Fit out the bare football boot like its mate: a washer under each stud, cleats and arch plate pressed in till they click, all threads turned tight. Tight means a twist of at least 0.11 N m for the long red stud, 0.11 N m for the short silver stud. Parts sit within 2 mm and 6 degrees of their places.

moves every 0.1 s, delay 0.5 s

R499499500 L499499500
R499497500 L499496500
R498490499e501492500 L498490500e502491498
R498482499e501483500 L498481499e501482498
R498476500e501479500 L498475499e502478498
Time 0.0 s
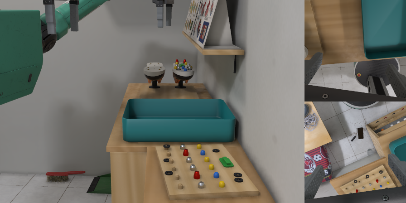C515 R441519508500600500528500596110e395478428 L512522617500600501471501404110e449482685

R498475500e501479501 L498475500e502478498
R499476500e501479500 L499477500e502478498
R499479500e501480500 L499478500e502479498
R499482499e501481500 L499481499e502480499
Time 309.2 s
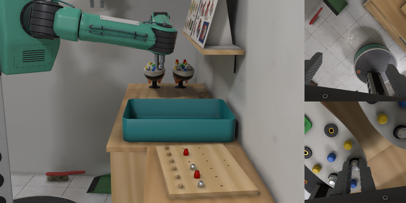C515 R508572683499600500585501447015e509531590 L426504772499600500555501416110e333465768

R500500500500511499500
hold
hold
R500499499500500500500
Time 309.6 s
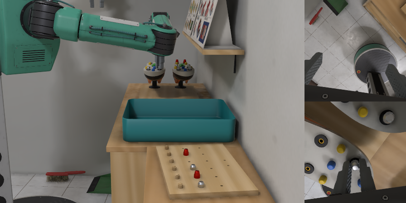C515 R508572683499600500560501420015e508532590 L426504772499600500555501416110e333465768

hold
hold
hold
hold
hold
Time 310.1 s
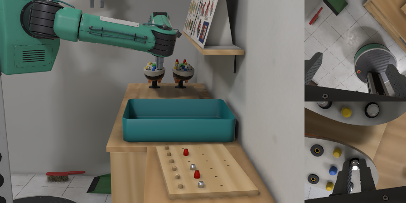C515 R508572683499600500543500410015e508533590 L426504772499600500555501416110e333465768

hold
hold
R499499499500500500510
R499499499500500500508
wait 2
R500499498501496500500
R500499499501477500500
R500500499501457500500
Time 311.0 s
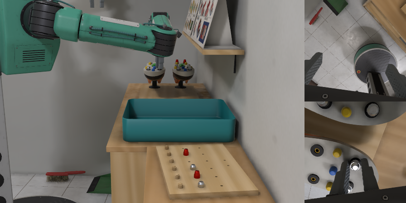C515 R508572683499600500543500410024e508533590 L426504773499600500555501416110e333465768

R500500499501449500500
R500500499500448500500
R500499499500447500500
R500498499501448500500
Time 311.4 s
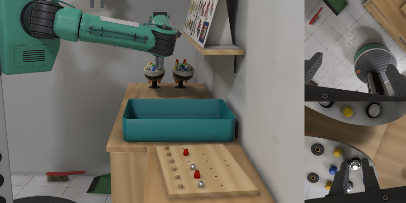C515 R508571683499600500557501418023e508532590 L426504773499600500555501416110e333465768

R500499499501448500500
R499499499500447500500
R499499499500447500500
R499499499500447500500
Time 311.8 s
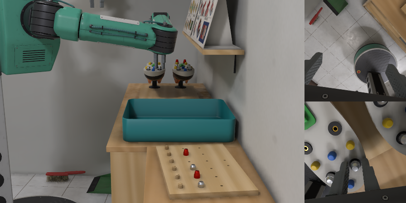C515 R508572683499600500599501483023e509530590 L426504773499600500555501416110e333465768

R500499498500447500500
R500499498501448500500
R500500499501448500500
R499499499500448500500
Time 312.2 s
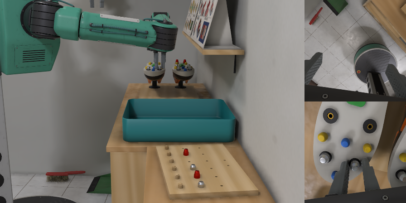C515 R508572683499600500586501551023e509528590 L426504772499600500555501416110e333465768

R499499499500447500500
R499499499500447500500
R500499499500447500500
R500499499500451500500
